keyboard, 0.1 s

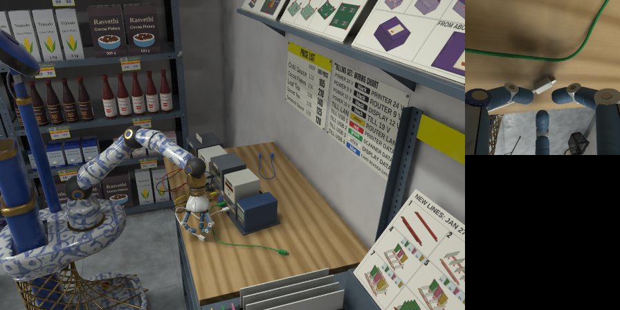R -139 902 1106, 2 97 -24, -12 -24 -96, 27, tips 0 -22 133, 19 11 133, -18 11 133. Base. Camera 1790, -1 46 89, 100 2 0

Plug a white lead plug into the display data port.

> d2 r2 w2 q3 j3
